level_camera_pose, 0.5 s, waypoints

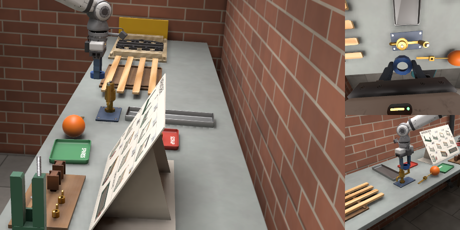R -232 490 1781, 0 100 0, 1 0 -100, 49. Camera 636, 2 33 94, 100 -7 0
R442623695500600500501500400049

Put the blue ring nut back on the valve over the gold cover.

R454624694501600500501500400039
